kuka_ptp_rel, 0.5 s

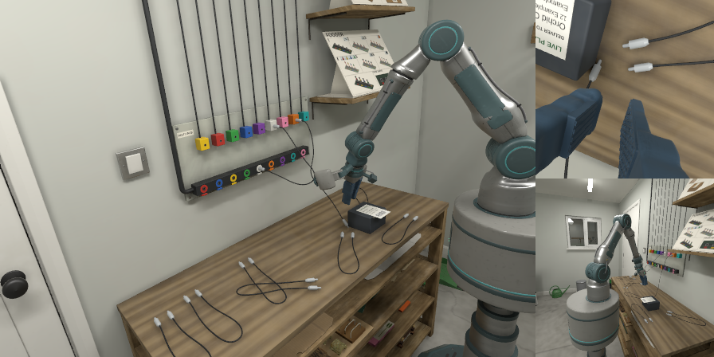R joints -26 29 122 -39 23 62, 505 164 169, 28 -14 -95, 3 99 -14, 21. Torso joints 247. Base. Camera -103 1182 716, 67 -66 -35, -72 -68 -9

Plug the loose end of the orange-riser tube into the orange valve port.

PTP_REL {A1 6.52, A2 12.41, A3 -16.93, A4 20.47, A5 16.71, A6 -32.92}
